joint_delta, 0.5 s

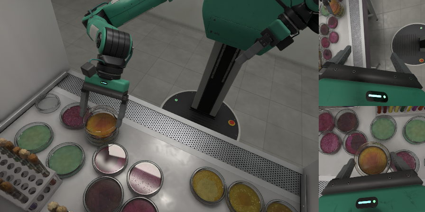R joints 45 45 -39 112 -136 85 35, 651 -267 901, 56 8 -82, 16 -99 1, 99. L joints 81 34 -57 144 -94 91 -1, 355 41 1049, 23 -45 -86, -91 22 -35, 110. Torso joints 570. Camera 923 -17 1395, -61 -19 -77, -42 90 11

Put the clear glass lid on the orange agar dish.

R487501496497490485500490
